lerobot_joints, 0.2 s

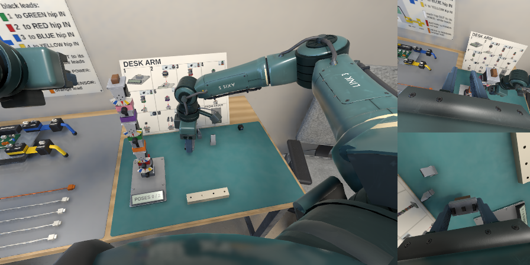R joints 90 43 -111 93 -92 69 -8, 488 -229 83, 2 -1 -100, -84 53 -2, 57. L joints 107 34 -87 122 56 -76 75, 491 29 391, 78 -27 -57, -33 -94 -1, 30. Torso joints 372. Base. Head -30 45. Camera 100 -41 561, 61 -35 -71, -50 -87 0
{"right_j1.pos": 90.3, "right_j2.pos": 43.3, "right_j3.pos": -111.4, "right_j4.pos": 92.8, "right_j5.pos": -91.8, "right_j6.pos": 68.6, "right_j7.pos": -7.7, "right_grip.pos": 52, "left_j1.pos": 107.2, "left_j2.pos": 33.7, "left_j3.pos": -86.7, "left_j4.pos": 122.0, "left_j5.pos": 56.1, "left_j6.pos": -75.6, "left_j7.pos": 75.4, "left_grip.pos": 27, "t1.pos": 372.3, "forward.pos": 0.0, "left.pos": 0.0, "turn_left.pos": 0.0, "pan.pos": -29.9, "tilt.pos": 45.0}

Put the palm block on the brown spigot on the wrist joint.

{"right_j1.pos": 97.1, "right_j2.pos": 44.2, "right_j3.pos": -109.8, "right_j4.pos": 95.6, "right_j5.pos": -86.9, "right_j6.pos": 74.6, "right_j7.pos": -7.5, "right_grip.pos": 43, "left_j1.pos": 107.2, "left_j2.pos": 33.7, "left_j3.pos": -86.8, "left_j4.pos": 122.1, "left_j5.pos": 55.9, "left_j6.pos": -75.6, "left_j7.pos": 75.5, "left_grip.pos": 27, "t1.pos": 373.2, "forward.pos": 0.0, "left.pos": -0.1, "turn_left.pos": 0.0, "pan.pos": -29.8, "tilt.pos": 45.0}
